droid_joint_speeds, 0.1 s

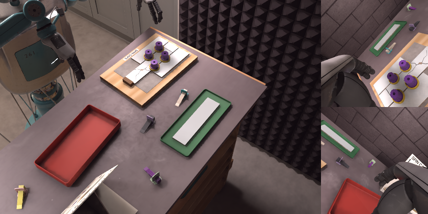R joints 129 18 -79 96 -99 98 -103, 509 -27 250, 0 0 -100, 100 0 0, 96, tips 15 -12 123, 21 106 124, 4 106 125. L joints 59 78 -4 121 84 -102 32, 426 401 199, 0 0 -100, -100 0 0, 96, tips 15 12 123, 23 -106 124, 6 -106 125. Torso joints 224. Base. Camera 1371 -375 1130, -47 40 -79, 69 73 -3

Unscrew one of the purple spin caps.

[0.00, 0.00, 0.00, 0.00, 0.00, 0.00, 0.00, 0.00, 0.000, 0.000, 0.000, 0.000, 0.000, 0.000, 0.000, 0.000, 0.000, -0.46, 0.19, 0.09, 0.03, -0.03, 0.41, -0.02, 0.00, 0.000, 0.000, 0.000, 0.005, 0.016, 0.005, 0.000, 0.000, 0.000, 0.000, 0.000, 0.000, 0.00]
